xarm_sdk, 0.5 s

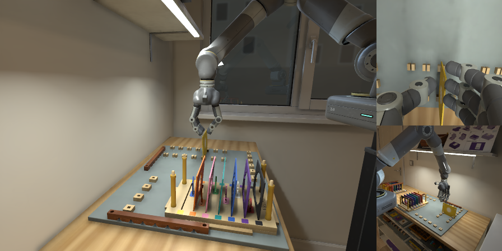R 549 -247 160, 1 -2 -100, 97 -24 1, 12, tips 0 -17 176, 30 18 178, 0 19 178, -30 18 178. Base. Camera 652 612 361, -3 -98 -21, -100 3 1
arm.set_servo_cartesian([549.4, -246.9, 160.3, 179.5, 0.8, 76.3])
arm.set_gripper_position(69)
arm.move_thumb(0.0, -16.7, 176.0)
arm.move_index(30.3, 18.4, 178.4)
arm.move_middle(0.0, 19.0, 177.6)
arm.move_ring(-30.3, 18.4, 178.4)
base.move(0.0, 0.0, 0.0)

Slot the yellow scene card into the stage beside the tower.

arm.set_servo_cartesian([539.2, -314.4, 160.3, 180.1, 0.3, 76.3])
arm.set_gripper_position(66)
arm.move_thumb(0.0, -16.8, 176.0)
arm.move_index(30.3, 17.9, 177.8)
arm.move_middle(0.0, 18.9, 177.6)
arm.move_ring(-30.3, 17.8, 177.8)
